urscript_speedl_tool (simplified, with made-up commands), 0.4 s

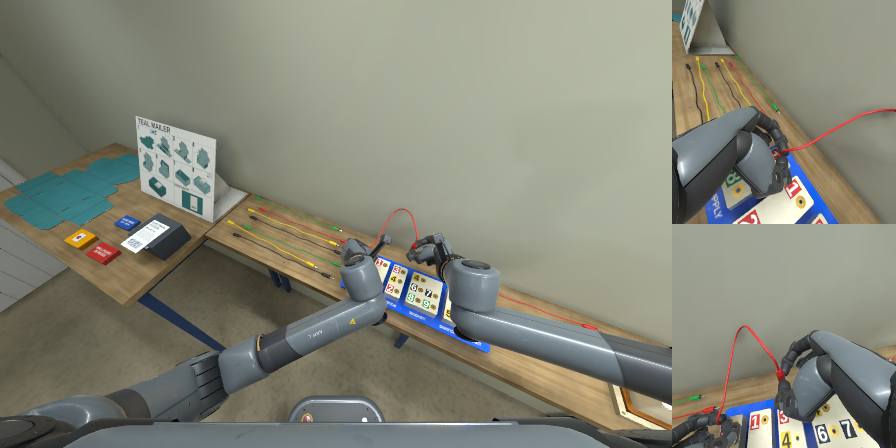R 207 499 355, -54 69 47, 75 15 64, 0, tips 17 34 108, 25 55 109, 6 45 63, -14 43 56. L 98 551 387, 59 70 40, 69 -18 -70, 0, tips 16 -36 108, 24 -49 107, 6 -44 67, -13 -41 59. Base. Head 0 48. Camera 625, 0 74 67, 100 0 0

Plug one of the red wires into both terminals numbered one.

right: speedl(in_tool([0.000, 0.000, 0.000, 0.00, 0.00, 0.00]), a=5)
right: rq_move(255)
right: set_thumb([0.000, 0.000, 0.000])
right: set_index([0.000, 0.000, 0.000])
right: set_middle([0.000, 0.000, 0.000])
right: set_ring([0.000, 0.000, 0.000])
left: speedl(in_tool([-0.013, -0.004, 0.015, 0.00, 0.00, 0.00]), a=5)
left: rq_move(255)
left: set_thumb([0.000, 0.000, 0.000])
left: set_index([0.000, 0.000, 0.000])
left: set_middle([0.000, -0.003, -0.007])
left: set_ring([0.000, -0.002, -0.004])
set_base([0.000, 0.000, 0.000])
set_head([0.00, 0.00])
